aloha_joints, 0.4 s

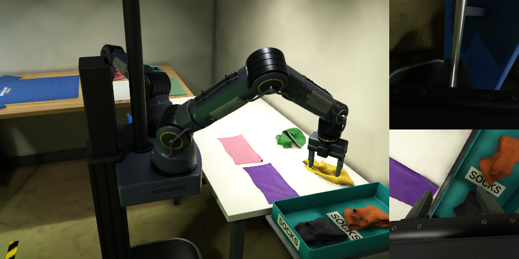R joints 29 39 24 88 -37 50 -25, 540 -304 952, 14 10 -98, 57 -82 1, 79. L joints 118 62 -6 86 53 56 -80, -54 515 703, 58 -9 -81, 82 0 58, 12. Torso joints 566. Base. Camera -147 -1109 1568, 25 86 -44, 96 -28 1
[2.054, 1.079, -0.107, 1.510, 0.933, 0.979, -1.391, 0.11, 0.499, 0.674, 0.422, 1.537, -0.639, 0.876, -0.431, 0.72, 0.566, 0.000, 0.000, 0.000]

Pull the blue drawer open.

[2.058, 1.080, -0.107, 1.508, 0.936, 0.979, -1.389, 0.28, 0.499, 0.673, 0.422, 1.538, -0.639, 0.876, -0.430, 0.72, 0.566, 0.000, 0.000, 0.000]
